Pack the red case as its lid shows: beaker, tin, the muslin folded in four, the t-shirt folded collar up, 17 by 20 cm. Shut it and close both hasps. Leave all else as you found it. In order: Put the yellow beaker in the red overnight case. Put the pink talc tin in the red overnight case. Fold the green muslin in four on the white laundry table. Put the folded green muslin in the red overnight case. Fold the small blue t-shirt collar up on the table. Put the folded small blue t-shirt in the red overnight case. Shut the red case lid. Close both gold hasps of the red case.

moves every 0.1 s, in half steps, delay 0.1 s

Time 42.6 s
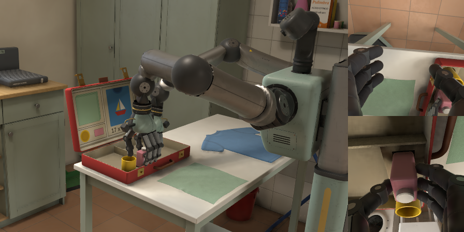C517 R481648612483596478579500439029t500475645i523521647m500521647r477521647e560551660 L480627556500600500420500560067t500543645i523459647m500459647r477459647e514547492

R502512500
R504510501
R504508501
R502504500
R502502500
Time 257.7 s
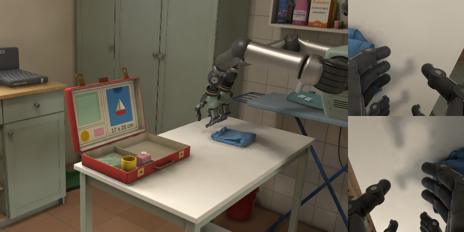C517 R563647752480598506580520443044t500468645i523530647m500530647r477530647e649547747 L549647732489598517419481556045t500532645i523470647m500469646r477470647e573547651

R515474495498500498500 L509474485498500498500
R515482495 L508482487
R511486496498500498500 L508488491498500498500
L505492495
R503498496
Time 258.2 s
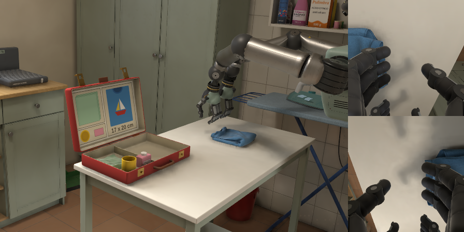C517 R566643751482598505580518443044t500468645i523530647m500530647r477530647e651544748 L550643730490598516419483556045t500532645i523470647m500469646r477470647e572544648

hold
hold
R506498489498506500500 L501498492498504500500
R512496480498512498500 L501496484498510498500
R518496471496518497500 L499496473498518498500
R520496459496522497500 L498496467499524496500
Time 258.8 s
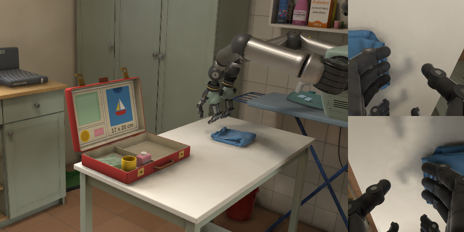C517 R567642748483598505577516438044t500468645i523530647m500530647r477530647e651544749 L550643728492598516422484561045t500532645i523470647m500469646r477470647e571543646

R524496448494528497500 L499496463497530495500
R528496438493534497500 L499494459495534495500
R529498434493536497500 L500494457493536495500
R529498432493536497500 L500496457493536495500
R527498430493536497500e492504490 L501498462493536495500e496500491
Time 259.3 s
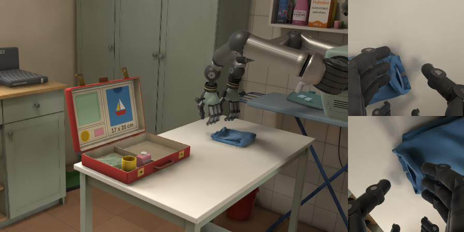C517 R574642733488599504556510418044t500468645i523530647m500530647r477530647e651545749 L550642717501599513443490582045t500532645i523470647m500469646r477470647e568540639

R525498429493536497500 L503498462493538495500e497502495
R523498429490536498500 L505498464493538497500e496506497
R521498429490536498500 L504496466492536499500e498504498
R519498428492536499500 L510498467492536499500e501502504
R519498428492536499500e485504483 L512498468492536499500e501504504
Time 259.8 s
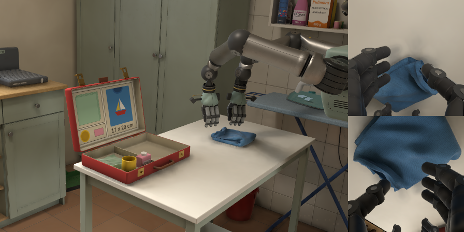C517 R580642714491600501526503403044t500468645i523530647m500530647r477530647e649547747 L550642707508600505474497597045t500532645i523470647m500469646r477470647e567539636

R517500430490536500500e485496481 L512498468490536498500e503502507
R513500429490536500500 L514500470490536500500
R513500429492536500500 L516500470492538500500
R512502433492536500500 L518500471492536500500e502502502
R511502431491536502500 L518500471491536502500e500506502
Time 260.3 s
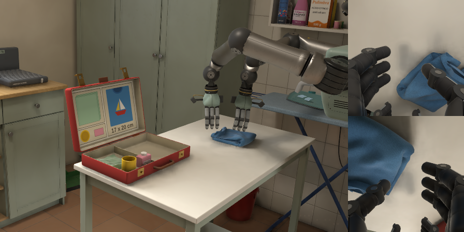C517 R584642695491599496491496400044t500468645i523530647m500530647r477530647e645548742 L554642699508599494510505599045t500532645i523470647m500469646r477470647e567538636

R509502432491536502500e484504477 L520504469491536502500e503496505
R509504432491536502500e483496472 L522502470491536502500
R506504434491536504500e483504472 L524502470493536503500
R504504434493536505500 L526504470493536505500
R504504436493534505500 L526504470493536505500
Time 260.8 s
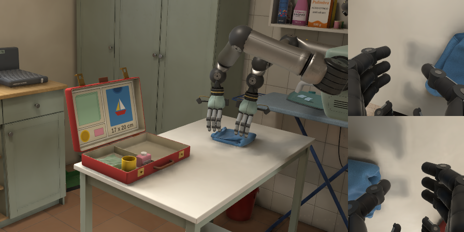C517 R586643678487599493461489408044t500468645i523530647m500530647r477530647e641549736 L558643691503599486539512591045t500532645i523470647m500469646r477470647e567535635

R502506437493536505500 L526504468493538505500
R499506439493536505500 L529506467493536505500
R499506441493536507500 L531506465493536505500
R498506443495534507500 L531506465493536505500
R499506451495530505500 L526504468495532505500e499498496
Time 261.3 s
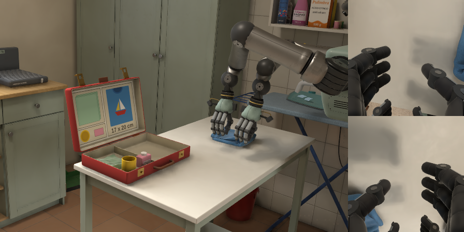C517 R586645660480598493432481430044t500468645i523530647m500530647r477530647e635556725 L566645681491598480569520569045t500532645i523470647m500469646r477470647e569531634

R499504459495526505500 L523504474497526506500e492510490
R499502471497520506500 L518504481497518504500e493512495
R501502482499514504500 L513502486498514502500
R502500490 L507500493
hold
